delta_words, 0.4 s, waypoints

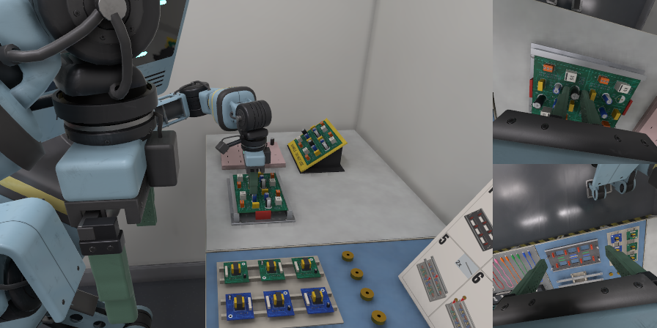R -99 224 250, 0 100 0, -10 0 100, 110. L 21 517 848, 1 100 0, -10 0 100, 22. Base. Camera 570, 0 47 88, 100 -1 0

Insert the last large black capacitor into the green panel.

R right 0 L up 10 tipaway 0 B500500500
